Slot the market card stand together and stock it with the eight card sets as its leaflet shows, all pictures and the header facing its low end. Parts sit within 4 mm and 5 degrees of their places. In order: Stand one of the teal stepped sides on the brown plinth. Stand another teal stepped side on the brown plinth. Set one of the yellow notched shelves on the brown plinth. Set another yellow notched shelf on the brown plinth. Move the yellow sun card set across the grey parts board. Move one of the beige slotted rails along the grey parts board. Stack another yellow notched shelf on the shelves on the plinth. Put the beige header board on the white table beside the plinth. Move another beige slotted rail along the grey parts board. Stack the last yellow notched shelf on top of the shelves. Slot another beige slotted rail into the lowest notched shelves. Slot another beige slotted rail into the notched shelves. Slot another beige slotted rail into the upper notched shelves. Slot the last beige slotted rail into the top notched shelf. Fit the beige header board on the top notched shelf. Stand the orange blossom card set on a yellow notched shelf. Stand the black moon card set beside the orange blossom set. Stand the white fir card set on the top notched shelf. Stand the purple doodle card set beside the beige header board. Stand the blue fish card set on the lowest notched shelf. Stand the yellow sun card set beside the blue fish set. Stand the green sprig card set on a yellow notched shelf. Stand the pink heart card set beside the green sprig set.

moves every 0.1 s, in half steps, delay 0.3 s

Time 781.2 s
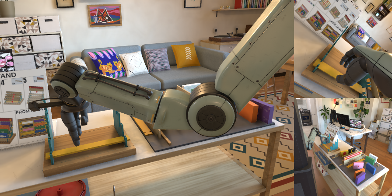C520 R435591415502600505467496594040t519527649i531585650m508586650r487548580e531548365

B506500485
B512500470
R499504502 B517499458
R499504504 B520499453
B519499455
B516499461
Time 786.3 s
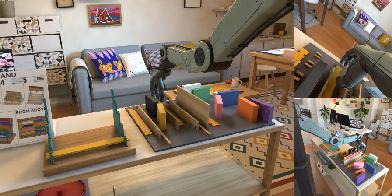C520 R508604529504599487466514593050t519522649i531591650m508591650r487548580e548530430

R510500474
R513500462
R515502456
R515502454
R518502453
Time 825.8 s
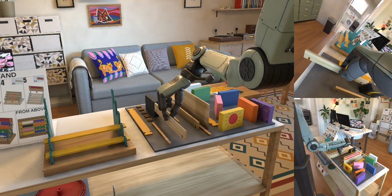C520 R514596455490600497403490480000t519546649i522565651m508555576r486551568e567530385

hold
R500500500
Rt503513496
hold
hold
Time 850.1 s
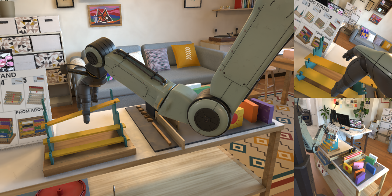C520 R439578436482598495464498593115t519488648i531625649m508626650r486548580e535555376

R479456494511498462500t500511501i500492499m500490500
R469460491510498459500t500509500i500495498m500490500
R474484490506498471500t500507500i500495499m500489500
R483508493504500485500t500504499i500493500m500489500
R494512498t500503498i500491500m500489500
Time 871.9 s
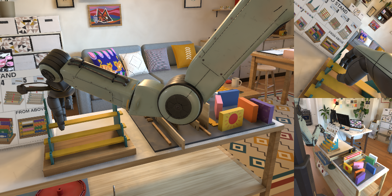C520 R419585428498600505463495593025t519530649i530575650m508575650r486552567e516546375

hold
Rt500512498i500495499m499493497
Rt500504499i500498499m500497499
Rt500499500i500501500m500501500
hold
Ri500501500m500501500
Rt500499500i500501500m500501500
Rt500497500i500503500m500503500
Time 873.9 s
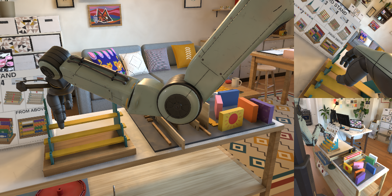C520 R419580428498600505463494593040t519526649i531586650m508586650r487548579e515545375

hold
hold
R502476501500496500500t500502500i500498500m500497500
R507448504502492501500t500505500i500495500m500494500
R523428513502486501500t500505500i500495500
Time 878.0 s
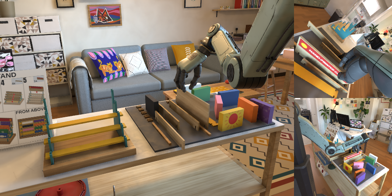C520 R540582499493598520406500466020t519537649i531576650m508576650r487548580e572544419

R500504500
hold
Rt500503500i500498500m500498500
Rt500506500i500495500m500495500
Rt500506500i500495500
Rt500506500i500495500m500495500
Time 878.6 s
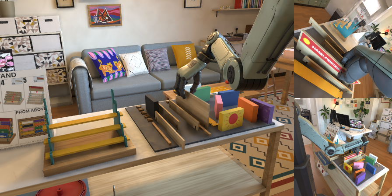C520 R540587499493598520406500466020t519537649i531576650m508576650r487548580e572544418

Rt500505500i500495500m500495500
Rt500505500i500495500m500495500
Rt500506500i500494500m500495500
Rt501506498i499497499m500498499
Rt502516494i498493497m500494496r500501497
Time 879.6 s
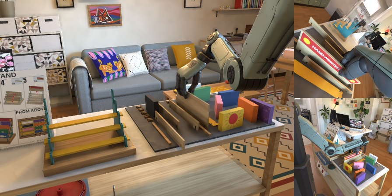C520 R540587499493598520406500466000t519548648i530567650m508567649r487548577e572544418

Ri496487495r500501497
Rr500501497
R501488498
R501478498r500501497
R500466500
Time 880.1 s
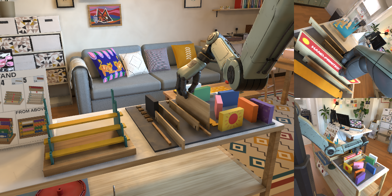C520 R540587499493598520406500466000t520548648i531567650m509567650r487549572e572544418

R500456500
R500458500r500502498
R500468500
R498482499
hold
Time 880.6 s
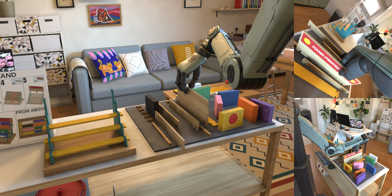C520 R540579499493598520406500466000t519548648i530567650m509567649r486550568e572543420

hold
hold
R494476500502506501500
R481452501503514503500
R453442505499520502500
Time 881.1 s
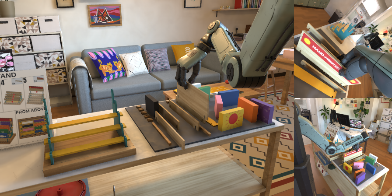C520 R540576499493598520406500466000t519548648i530567650m509567649r486552567e572543420

R426446512496526501500
R405458518493532502500
R396474520493534502500
R394484521496536501500
R393492519498540501500
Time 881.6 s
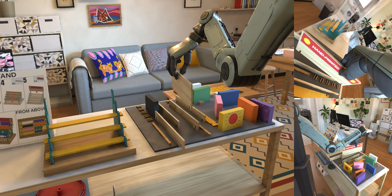C520 R524563502496598519401498488000t519548648i530567650m509567649r486552567e565541422

R391496516499544502500
R390500512499546502500
R391504504499548502500
R392506493502552501500
R396506478504554501500
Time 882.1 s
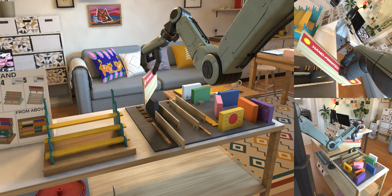C520 R494561507503599515404499527000t519548648i530567650m509567649r486552567e550539421

R400508465504554501500
R403516455504554499500
R407522448504552499500
R413534448504548499500
R420546454506544500500
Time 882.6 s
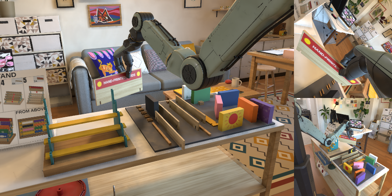C520 R466564500510599512430498571000t519548648i530567650m509567649r486552567e533539411

R439554466504534499500
R461556478502522499500
R481552488502514499500
R492548493502510499500
R497542497
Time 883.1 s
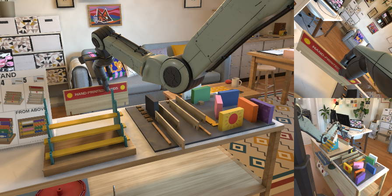C520 R447576489515598510460496592000t520548648i530567650m509567649r486552567e519537403

R500534500
R502520501
hold
hold
hold
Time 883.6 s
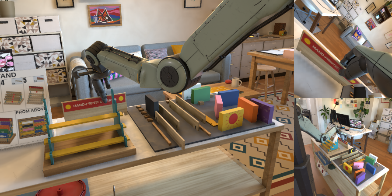C520 R446587488516598511464496593000t519548648i530567650m509567649r486552567e518537401

R501502498501500502500
R501508498
R502510499
R500508500
R500508500
R500504500
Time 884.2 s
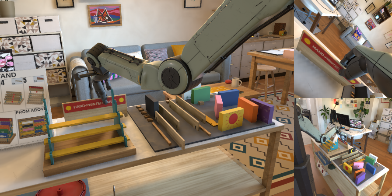C520 R446588488515598511464495593000t519548648i530567650m509567649r486552567e519538401

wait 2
R500502500t501513496i499493498m499493497
Rt499500500i500499500m500499500
Rt500499500i500501500m500501500
hold
Rt500500499i500501500m500501500
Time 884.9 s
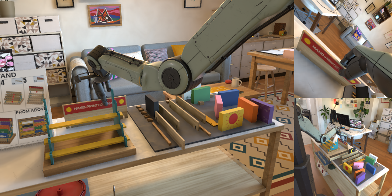C520 R446589488515598511464495593001t519546649i530567650m509567650r486552567e519538401

Ri500501500m500501500
Rt500496500i500505500m500505500r500500501
Rt500494500m500505500r500498505
Rt500495500i500503500m499503500r500498506
Rt500498500r500499506
Ri500499500r500499506
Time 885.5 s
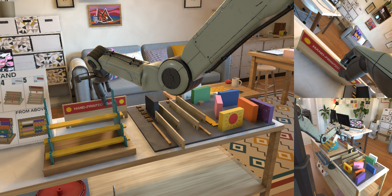C520 R446590488515598511464495593009t519543648i530571650m509571650r486552568e519538401

Rr500499506
Rr500498505
hold
hold
Rt500498500i500502500m500502500
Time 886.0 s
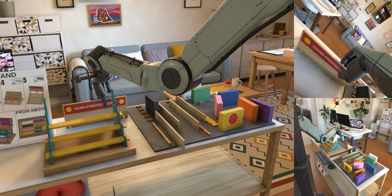C520 R446590488515598511464495593014t519540648i530572650m508573650r487549578e519538401

hold
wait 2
R500490500
R500472500
R500458500
R500454500
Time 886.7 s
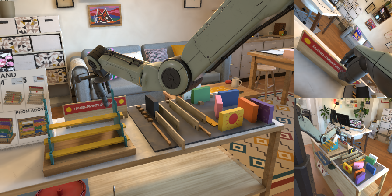C520 R446590488515598511464495593017t519538649i530574650m508575650r487548580e519538401

R500464500
R500484500
hold
hold
R516484503498494499500t501499500i500502500m500501500
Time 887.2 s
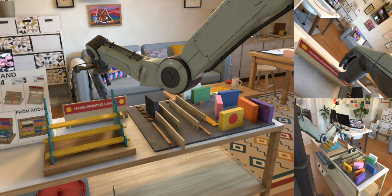C520 R446580488515598511464494593017t519538649i530574650m508575650r487548580e519537401

R536470504498488501500
R564472510495480503500
R589484515494472500500
R601494517491464502500
R603502517489458501500
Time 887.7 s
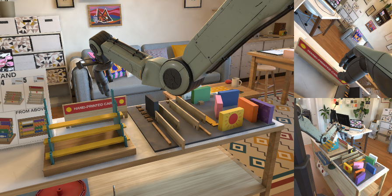C520 R451576489514598511458496591019t520537649i530576650m508576650r487548580e525541402

R603508517489454501500
R605510518491452504500
R605512518491452504500
R605514518491450504500
R603514517491448504500
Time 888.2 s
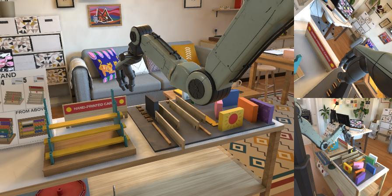C520 R479575493509599508427501568020t520537649i530576650m508576650r487548580e545548405

R603512517491448504500
R603514517492448506500
R603516517494450507500
R605520518494454505500
R603522517494456505500
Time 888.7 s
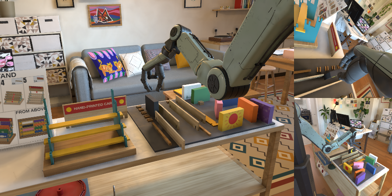C520 R507579498502600504403501525020t520537649i530576650m508576650r487548580e559546415

R597526516494460505500
R589530515497468503500
R569534512499476502500
R548538506498482499500
R524538503498490499500
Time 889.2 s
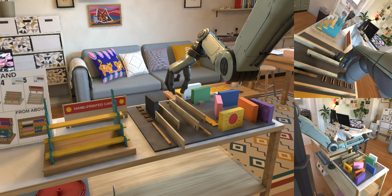C520 R535585502495600499402495483020t520537649i530576650m508576650r487548580e571536429

R508532502500496500500
R502520501
hold
hold
hold
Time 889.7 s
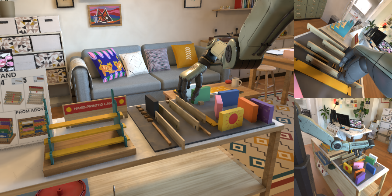C520 R544595504494600498404493471020t520537649i530576650m508576650r487548580e574530434

R498520499
R496540499
R498540499
R500528500
R501514498
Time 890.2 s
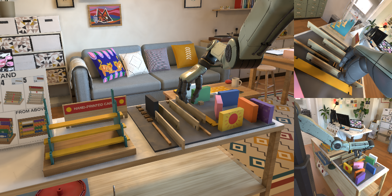C520 R544598504494600498404494472020t520537649i530576650m508576650r487548580e574530434

R501504498
hold
Rt500502500i500497500m500498500
Rt500505500i500494500m500495500
Ri500494500m500495500
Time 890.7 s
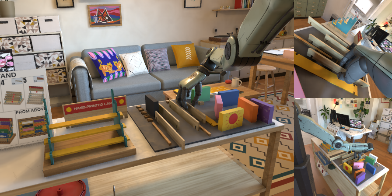C520 R544604504494600498404494472020t520537649i530576650m508576650r487548580e574529435

Rt500504500i500493499m500495500
Rt500504500i500493499m500495500
Rt500504500i500494500m500495500
Rt500504500i500495500m500495500
Rt500499500i500501500m500494500
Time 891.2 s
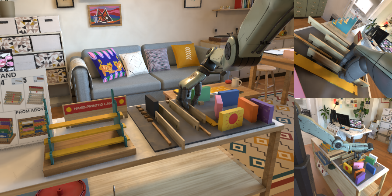C520 R544604504494600498404494472008t520542649i531568650m508570650r487548580e574529435

Rt500505498i499498498m500498498r500500499
Rt501511496i499496498m500497497r500500497
Rt501515495i499494498m499496497r500500496
Rt501513496r500500496
Rr500500496
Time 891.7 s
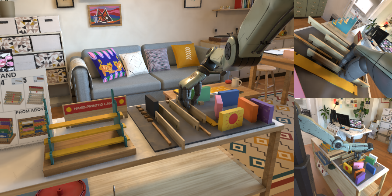C520 R544604504494600498404494472003t520543649i530565650m508565650r487548579e574529435

Rr500500497
Rr500501497
R500498500r500501497
R500490500
R500478500i498493497r500501497
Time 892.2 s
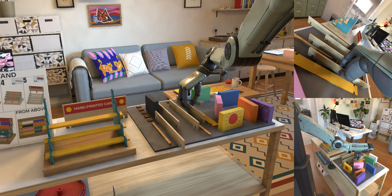C520 R544604504494600498404494472001t520545648i531565650m508566650r487548573e574529435

R500466500
R500460500
R500462500i499494498r500502499
R500468500
R500482500
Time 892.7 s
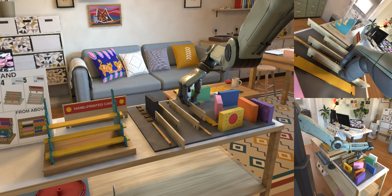C520 R544598504494600498404494472001t520545648i530564650m508566650r487550569e574531433

R500494500
hold
hold
R479492488
R456482473
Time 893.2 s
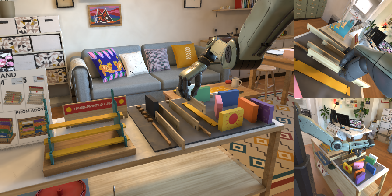C520 R544592504494600498404494472001t520545648i531565650m508566650r487552568e574531433

R437474459
R423468450
R416466446
R414466446498498501500
R414466446
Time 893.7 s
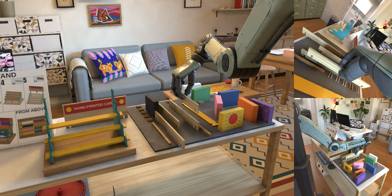C520 R531587496494600499404494472001t520545648i531565650m508566650r487552568e568539425

R412470445
R410480445
R412492445497498503500
R417520449
R429546457
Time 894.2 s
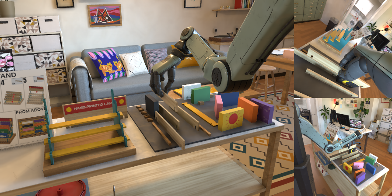C520 R509579482495600498404494471001t520545648i531565650m508566650r487552568e560544417

R453562470
R475564485
R492558493
R499550498
R500542500
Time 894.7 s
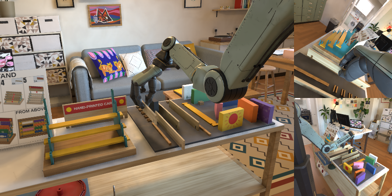C520 R489591470494600496405493470001t520545648i531565650m508566650r487552568e552549407

R500534500
R500518500
hold
Rt502511496i498493497r500500499
R501500498
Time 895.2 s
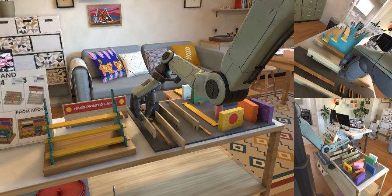C520 R489601470493600496405492470001t520545648i531565650m508566650r487552568e553550406

hold
R500500500
hold
R500504500
R500510500501500502500
R500512500
R500510500
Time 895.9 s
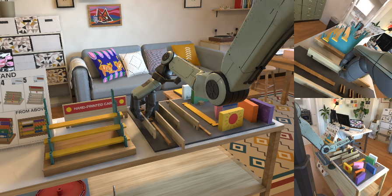C520 R489601470493600497405492470001t520544648i530564649m508566650r487552567e553550406

R500508500
R500506500
hold
hold
Rt501506499i500497499m500498499
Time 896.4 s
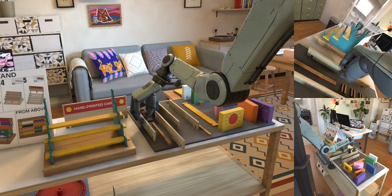C520 R489604470492600497405491470001t520544648i530564649m508565650r487552567e553550406

Rt500499500i500499500m500499500
Ri500501500m500501500
hold
Rt500500499i500501500m500502500
Rt500499500i500502500
Rt500497500i500503500m500503500
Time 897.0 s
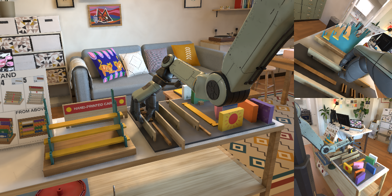C520 R489604470492600497405492470004t519542648i530565650m508566650r487552567e553550406

hold
Ri500504500m500504500r500498505
Rr500498506
Ri500503500r500499506
Rt500500501r500499507
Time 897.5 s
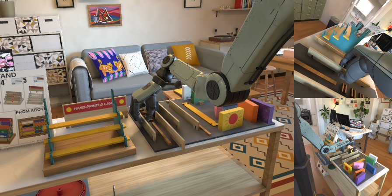C520 R489604470492600497405492470010t519540648i530569650m508570650r487551568e553550406

Rr500499506
Rr500499505
hold
hold
Rm500501500
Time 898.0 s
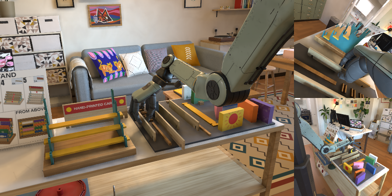C520 R489604470492600497405492470013t519540649i530572650m508572650r487549579e553550406

hold
R500490500
R500472500
R501458498
R501456498
R500466500
hold
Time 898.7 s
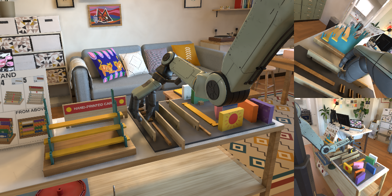C520 R489600470492600497405492470013t519540649i530572650m508573650r487548580e553550406

R500498500
hold
hold
Rt500498500i500503501m500499499
Rt500487502i500516504m499491493
Rt499469503i498535504m499479471
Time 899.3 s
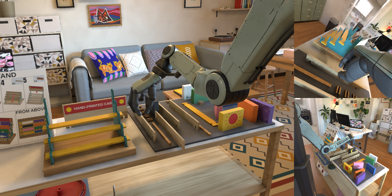C520 R489594470492600497405492470013t519540649i530572650m508573650r487548580e553550406

Rt500458500i495542499m500482454
Rt501465498i491535495m501492454
Rt501476496m501499473
Ri494508497
Rm500500495
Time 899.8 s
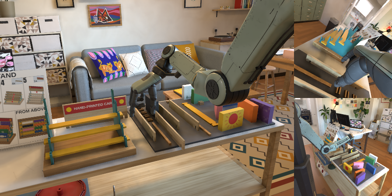C520 R489594470492600497405492470066t519499650i525617651m507552603r487548580e553550406

hold
hold
hold
hold
R511482505t500507501i500492502
R528464512t500510501i500488502
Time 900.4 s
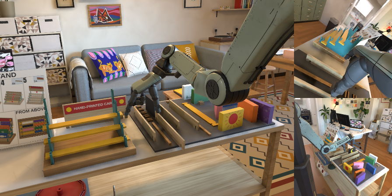C520 R489594470492600497405492470082t519487648i519625648m508553590r487548580e553550406

R553462524501500498500t500512501i500487501
R575472534501498498500t500511500i500489500
R588480540501498498500t500511500i500490500
R593488539503498497500t500510499i500490496
R593494539507498498500t500510495i500489490
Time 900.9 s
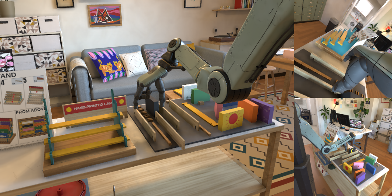C520 R500587475493600498405492470061t520501649i519610650m508553590r487549580e557549410

R595496540511498499500t501511488i502490485
R595500538513498498500t501511483i502491485
R593506539511498497500t502508485i502491490
R593514539507498496500t501508492i501496496
R589522538502498494500t501505497i501497499
